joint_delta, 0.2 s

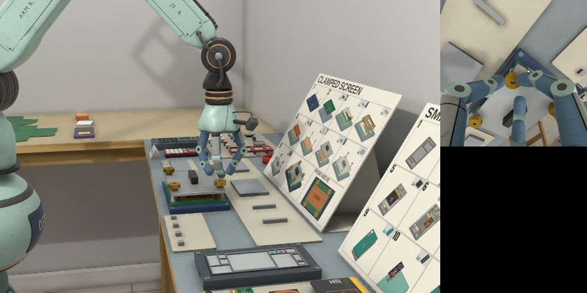R joints 9 25 105 2 42 162, 463 -74 81, 1 0 -100, -99 -13 0, 27, tips 0 -22 146, 19 3 145, -14 19 146. Torso joints 274. Base. Camera 250 -1191 410, 18 95 -24, 98 -19 -1

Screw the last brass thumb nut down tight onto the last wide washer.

R513461480501560488501t500500500i501505502m496496501 B500500500
